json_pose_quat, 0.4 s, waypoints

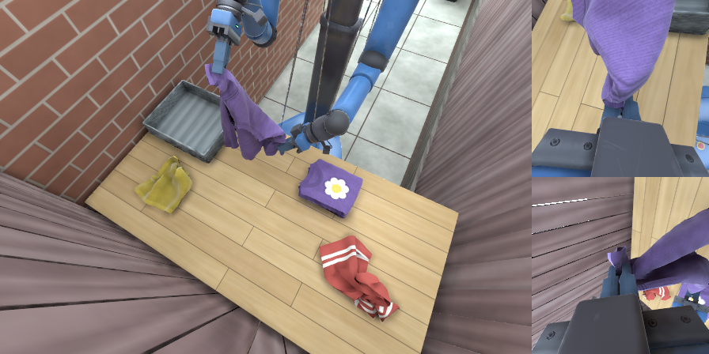R 574 -108 510, 77 15 -62, -60 -17 -79, 6. L 536 68 209, 30 -64 -71, -95 -13 -28, 7. Base. Camera 958 272 977, -34 -23 -91, -50 86 -3
{"right": {"position": [0.574, -0.108, 0.510], "rotation": [0.331, -0.708, 0.555, -0.285], "gripper": 0.006}, "left": {"position": [0.536, 0.068, 0.209], "rotation": [0.137, 0.660, -0.646, 0.359], "gripper": 0.007}, "base": [0.000, 0.000, 0.000]}

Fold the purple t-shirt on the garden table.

{"right": {"position": [0.573, -0.127, 0.505], "rotation": [0.331, -0.707, 0.556, -0.286], "gripper": 0.007}, "left": {"position": [0.545, 0.113, 0.263], "rotation": [0.028, 0.666, -0.667, 0.333], "gripper": 0.000}, "base": [-0.001, -0.001, 0.000]}
